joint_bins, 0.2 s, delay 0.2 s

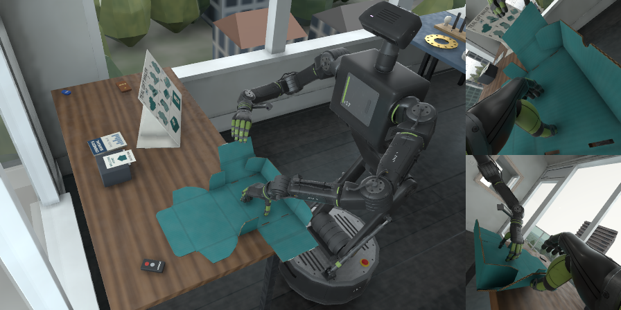R joints 1 45 -6 106 117 -43 -70, 455 -194 144, 40 60 -69, 38 57 72, 71, tips 14 3 124, 21 89 126, 4 89 126, -13 89 122, -28 91 108. L joints 71 28 -95 79 97 -40 -41, 508 34 16, 7 0 -100, -16 99 -1, 77, tips 16 0 124, 20 -94 125, 4 -91 125, -12 -92 121, -28 -94 108. Torso joints 440. Base. Camera 1064 841 1134, -36 -66 -66, -89 45 3

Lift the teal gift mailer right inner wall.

147 121 107 131 115 128 141 182 129 129 128 128 128 128 128 128 128 128 128 128 128 128 128 128 128 128 128 128 128 128 195 128 128 128 128 128 128 128 128 128 128 128 128 128 128 128 128 128 128 128
